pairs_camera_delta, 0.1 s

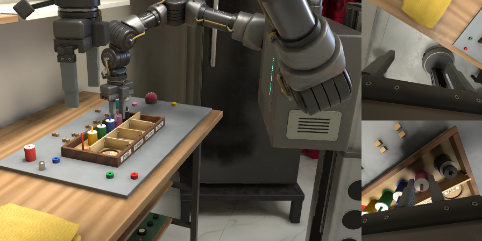R -219 -14 1387, -2 93 36, 64 -26 72, 29. L -166 -54 680, -2 93 36, 8 -36 93, 110. Camera 549, 2 -93 -36

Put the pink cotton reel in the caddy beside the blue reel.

R: position x=+0 y=+1 z=+0 rotation rx=+0.1 ry=+0.0 rz=+0.1 grip=+15 | L: position x=+0 y=+0 z=+0
